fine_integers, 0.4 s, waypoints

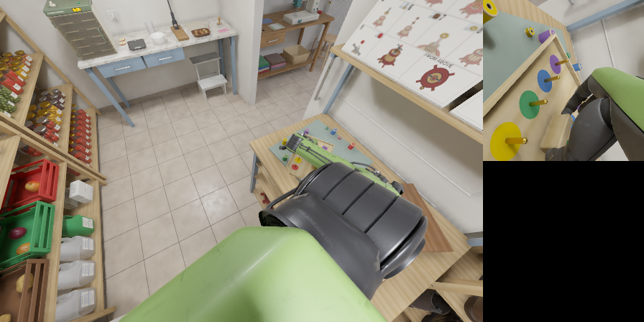R 272 -609 961, -45 -25 -86, 40 -91 5, 29, tips 15 17 124, 15 76 125, 6 44 63, -10 43 56. Base. Camera 106 -41 1660, 43 -31 -85, -59 -81 0
27207,-60891,96136,28256,5746,-7691,2850,1517,1685,12437,1525,7624,12549,624,4447,6310,-1004,4269,5595,0,0,0

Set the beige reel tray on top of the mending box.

27864,-59652,96921,29600,1432,-8164,1304,1603,3451,12117,1694,5849,12229,624,4398,6375,-1001,4225,5612,0,0,6
